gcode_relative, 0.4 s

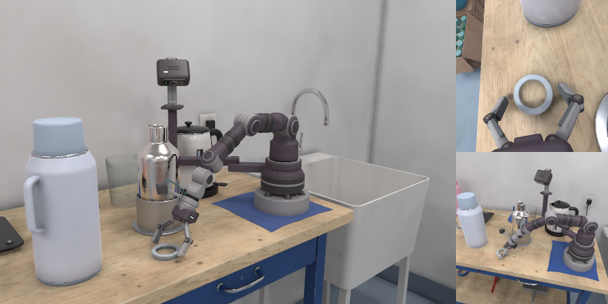R 353 -281 14, 46 -38 -81, -64 -77 0, 87. Camera 1220 -70 458, -97 -8 -23, -8 100 1

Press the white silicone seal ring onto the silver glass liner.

G91 G1 X-0.1 Y-0.6 Z-0.3 A0.0 B0.0 C0.0 S50.0
